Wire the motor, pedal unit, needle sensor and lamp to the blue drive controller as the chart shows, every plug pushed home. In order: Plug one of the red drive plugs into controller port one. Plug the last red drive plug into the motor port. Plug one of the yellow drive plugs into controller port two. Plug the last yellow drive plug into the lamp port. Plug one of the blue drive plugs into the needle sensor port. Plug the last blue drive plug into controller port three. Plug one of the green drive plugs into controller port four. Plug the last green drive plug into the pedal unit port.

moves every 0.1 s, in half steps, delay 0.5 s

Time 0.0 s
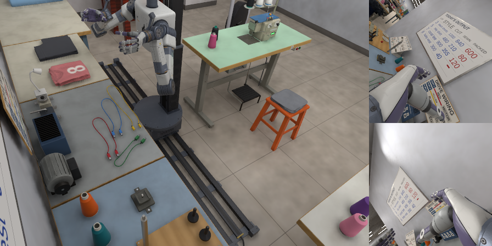C545 R386658610540487409413462468096t515488623i521606624m504606625r487607622l472604602e356728714 L437645526406487468467499595096t515512623i521394624m504394625r487393622l472396602e493732551

hold
B500502500
B500506501
B500512501
B500519502
B500526503
B500531504
B500537504
B500542504
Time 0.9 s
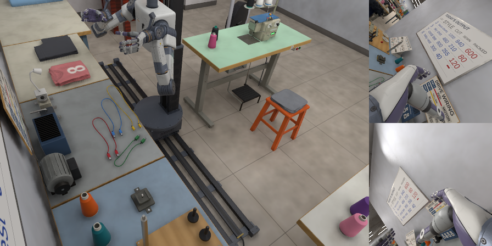C545 R387658608540487409413462467096t515488623i521606624m504606625r487607622l472604602e357728713 L438645525406487467467499594096t515512623i521394624m504394625r487393622l472396602e494732551

B501548505
B501552505
B500556506
B501561507
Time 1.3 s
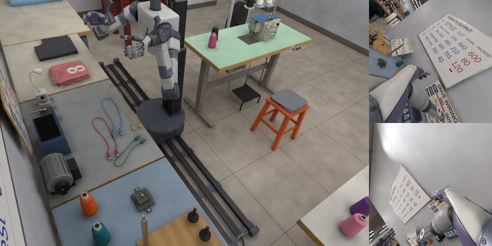C545 R395658596541487410414462466096t515488623i521606624m504606625r487607622l472604602e364728700 L447645513407487466466499594096t515512623i521394624m504394625r487393622l472396602e503731539

B502563507
B502566507
B503569507
B503571507
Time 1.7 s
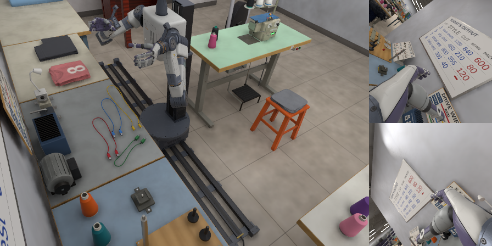C545 R406658578542487410414462465096t515488623i521606624m504606625r487607622l472604602e373728685 L460645496407487465465499594096t515512623i521394624m504394625r487393622l472396602e513731526

B503573508
B504574508
B504574508
B505574508
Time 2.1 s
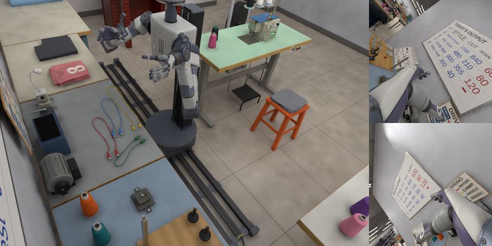C545 R425658550544487411415462463096t515488623i521606624m504606625r487607622l472604602e391728653 L481645469408487463463499593096t515512623i521394624m504394625r487393622l472396602e535731497

B506572508
B505572508
B505570507
B506567507
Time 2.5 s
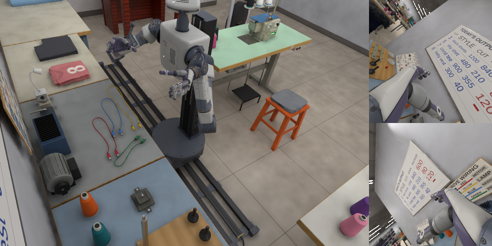C545 R445658521546487412416462461096t515488623i521606624m504606625r487607622l472604602e407728623 L502645442409487461461499592096t515512623i521394624m504394625r487393622l472396602e556731471

B506565507
B506560507
B506556506
B506552505
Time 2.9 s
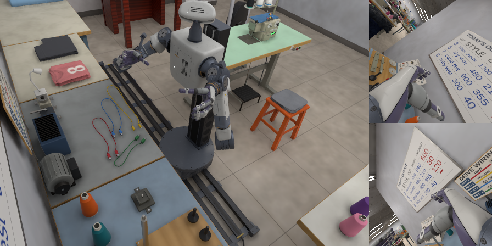C545 R461658496548487413417462459096t515488623i521606624m504606625r487607622l472604602e420728601 L520645418410487459459499591096t515512623i521394624m504394625r487393622l472396602e571731451

B506547505
B505543505
B504537504
B504532503
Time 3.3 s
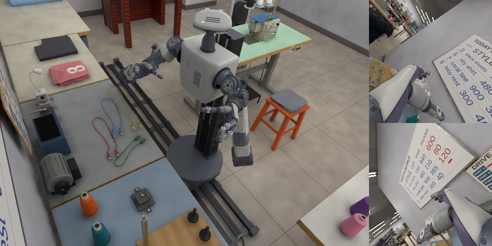C545 R480658468550487414418462458096t515488623i521606624m504606625r487607622l472604602e438728569 L540645392411487457457499590096t515512623i521394624m504394625r487393622l472396602e592731423

B503526503
B503520502
B502514502
B501508501
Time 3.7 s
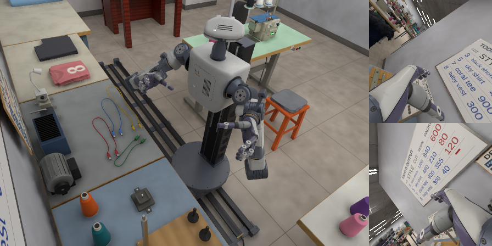C545 R490658453551487415418462457096t515488623i521606624m504606625r487607622l472604602e446728555 L551645377411487456456499590096t515512623i521394624m504394625r487393622l472396602e602731411

hold
hold
hold
Ri499500500m500495500r500499500
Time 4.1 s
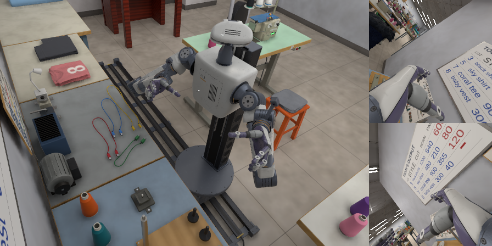C545 R496658443552487415419462456096t515488623i521606624m504606625r487607622l472604602e452728544 L558645368412487455455499589096t515512623i521394624m504394625r487393622l472396602e609732402

Ri497500500m500471496r500482501l500495503
Ri495500500m501446477r501452490l503467506
Ri495500500m502447460r502437461l507440489
Rm502468455r502456449l507442460
